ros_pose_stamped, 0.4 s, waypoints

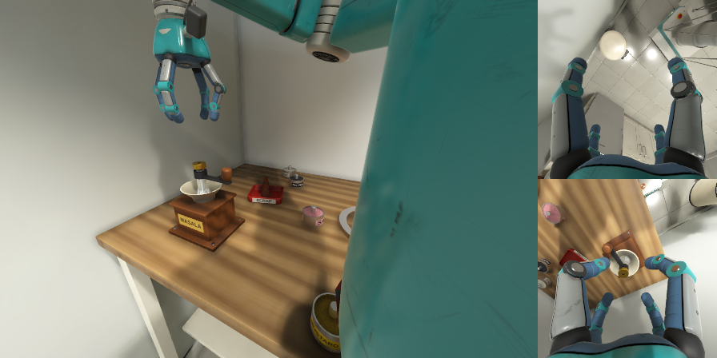R 415 -301 1142, 0 0 -100, 93 36 0, 65, tips 0 -39 123, 39 0 123, 0 39 123, -40 0 124. L 324 483 1190, 0 0 -100, 0 -100 0, 126, tips 0 73 123, 73 0 123, 0 -73 123, -73 0 123. Base. Head -59 22. Camera 124 -80 1156, 47 -79 -38, -86 -51 0
right_pose: {position: {x: 0.4150, y: -0.3007, z: 1.1415}, orientation: {x: 0.565, y: 0.825, z: 0.001, w: 0.001}}
right_gripper: {position: 0.0650}
right_thumb: {thumb_x: 0.0000, thumb_y: -0.0393, thumb_z: 0.1231}
right_index: {index_x: 0.0395, index_y: 0.0000, index_z: 0.1231}
right_middle: {middle_x: 0.0000, middle_y: 0.0392, middle_z: 0.1229}
right_ring: {ring_x: -0.0397, ring_y: 0.0000, ring_z: 0.1236}
left_pose: {position: {x: 0.3238, y: 0.4831, z: 1.1901}, orientation: {x: 1.000, y: 0.000, z: -0.001, w: 0.000}}
left_gripper: {position: 0.1261}
left_thumb: {thumb_x: 0.0000, thumb_y: 0.0727, thumb_z: 0.1231}
left_index: {index_x: 0.0728, index_y: 0.0000, index_z: 0.1231}
left_middle: {middle_x: 0.0000, middle_y: -0.0728, middle_z: 0.1231}
left_ring: {ring_x: -0.0728, ring_y: 0.0000, ring_z: 0.1231}
base: {forward: 0.0000, left: 0.0000, turn_left: 0.000}
head: {pan: -1.031, tilt: 0.392}

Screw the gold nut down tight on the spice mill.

finished: true
